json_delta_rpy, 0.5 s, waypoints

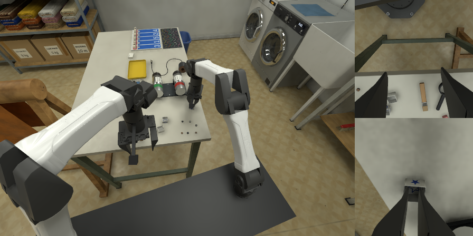R 524 -273 28, 11 -7 -99, 56 83 0, 14. L 276 31 167, -1 5 -100, 10 99 5, 75. Camera 23 -23 677, 56 -18 -81, -31 -95 0

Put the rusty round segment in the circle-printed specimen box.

{"right": {"position": {"x": -30.9, "y": 22.3, "z": 30.2}, "rotation": {"roll": -0.3, "pitch": -0.3, "yaw": 0.1}, "grip": 0.32}}
